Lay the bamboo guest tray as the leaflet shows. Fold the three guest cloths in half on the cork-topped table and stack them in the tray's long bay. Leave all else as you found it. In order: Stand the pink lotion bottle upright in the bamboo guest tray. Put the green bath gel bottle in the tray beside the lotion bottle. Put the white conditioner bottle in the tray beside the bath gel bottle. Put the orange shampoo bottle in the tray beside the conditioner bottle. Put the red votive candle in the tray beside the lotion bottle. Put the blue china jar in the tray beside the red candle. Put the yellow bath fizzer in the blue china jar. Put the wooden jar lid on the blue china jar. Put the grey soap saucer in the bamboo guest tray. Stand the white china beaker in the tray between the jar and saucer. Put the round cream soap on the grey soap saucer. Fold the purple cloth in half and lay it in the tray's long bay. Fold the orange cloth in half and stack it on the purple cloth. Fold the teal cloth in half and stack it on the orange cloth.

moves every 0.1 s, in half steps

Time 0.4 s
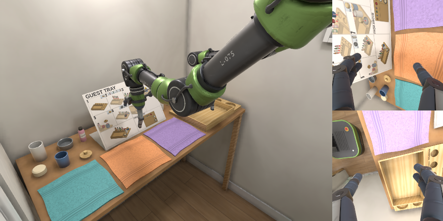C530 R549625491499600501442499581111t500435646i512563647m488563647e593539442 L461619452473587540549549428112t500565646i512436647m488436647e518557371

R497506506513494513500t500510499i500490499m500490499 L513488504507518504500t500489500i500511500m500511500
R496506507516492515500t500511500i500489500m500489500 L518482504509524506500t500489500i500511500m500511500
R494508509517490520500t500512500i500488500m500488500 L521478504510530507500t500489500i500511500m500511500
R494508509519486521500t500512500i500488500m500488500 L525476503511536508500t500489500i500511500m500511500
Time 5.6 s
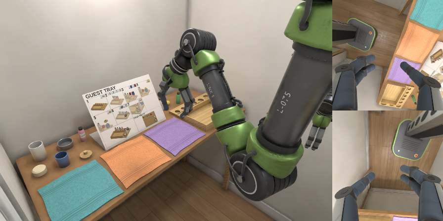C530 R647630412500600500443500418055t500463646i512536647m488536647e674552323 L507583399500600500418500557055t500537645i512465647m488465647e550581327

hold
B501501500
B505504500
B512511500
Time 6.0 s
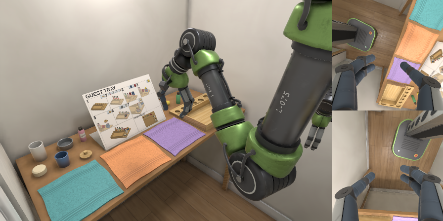C530 R646630412500600500443500418055t500463646i512536647m488536647e673552323 L507583399500600500418500557055t500537645i512465647m488465647e549581327

B520519500
B528526499
B535532499
B541537500
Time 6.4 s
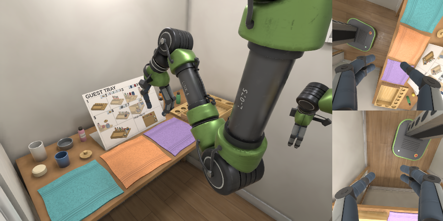C530 R629630416500600500443500418055t500463646i512536647m488536647e659553326 L489583403500600500418500557055t500537645i512465647m488465647e534581331

B545541500
B548543499
B549544499
B549544499
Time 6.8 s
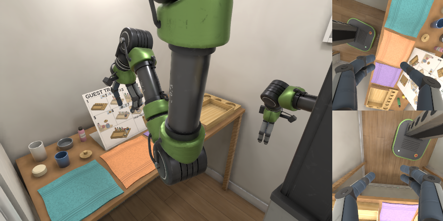C530 R601630422500600500443500418055t500463646i512536647m488536647e631552332 L461584409500600500418500557055t500537645i512465647m488465647e507581337

B548543499
B545541500
B541537500
B536532499
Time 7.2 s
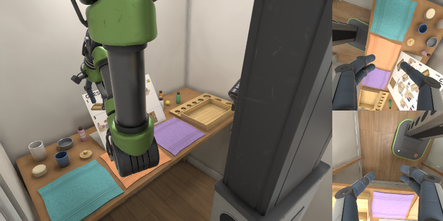C530 R575630428500600500443500418055t500463646i512536647m488536647e605552338 L435584416501600500418501557055t500537645i512465647m488465647e481581343

B530527499
R507500498 B522520500
B514513500
hold
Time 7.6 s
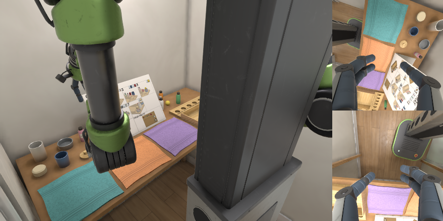C530 R564630431500600500442500418055t500463646i512536647m488536647e591552341 L424584418501600500418501558055t500537645i512465647m488465647e468581346

hold
hold
hold
hold
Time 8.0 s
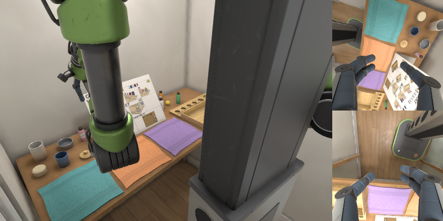C530 R566630430500600500443500418055t500463646i512536647m488536647e592552341 L426583418500600500418500558055t500537645i512465647m488465647e468581346

hold
hold
hold
hold
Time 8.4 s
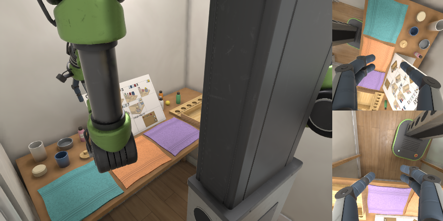C530 R565630431500600500443500418055t500463646i512536647m488536647e592552341 L425584418500600500418500558055t500537645i512465647m488465647e468581346

hold
hold
hold
hold
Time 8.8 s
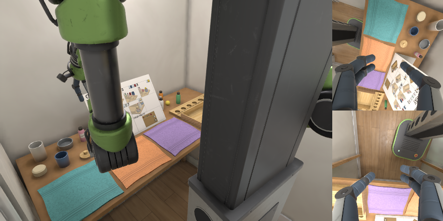C530 R565630431500600500443500418055t500463646i512536647m488536647e592552341 L425583418500600500418500558055t500537645i512465647m488465647e468581346

hold
R500506500 L500506500
R501516499e500516500 L501516499e500516500
R501530499e500532500 L501530499e500532500
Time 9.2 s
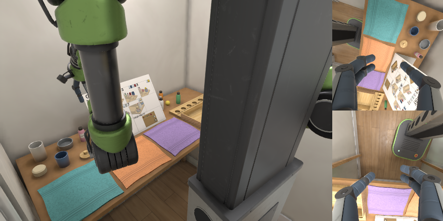C530 R565631431500600500442500418055t500463646i512536647m488536647e591553341 L425585418500600500418500558055t500537645i512465647m488465647e468581346

R501544499e500546500 L501544499e500548500
R500558500e501554501 L500556500e501554496
R500564500e500558503 L500564500e503556494
R500564500e500558503 L500566500e503556494
